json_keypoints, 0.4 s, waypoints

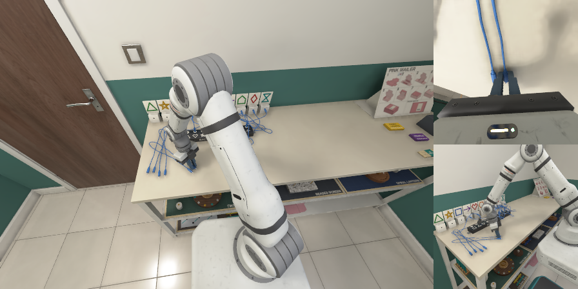R 440 222 14, -17 -19 -97, 74 -67 0, 10. Base. Camera 0 143 687, 64 -6 -76, -9 -100 0
{"arm": {"points": [461.1, 245.4, 130.1, 429.0, 232.4, 14.2, 451.5, 212.2, 14.2]}, "base": [0.0, 0.0, 0.000]}

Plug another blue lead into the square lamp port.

{"arm": {"points": [470.7, 258.6, 270.4, 452.7, 231.7, 154.4, 471.9, 225.6, 154.6]}, "base": [0.1, 0.0, 0.000]}
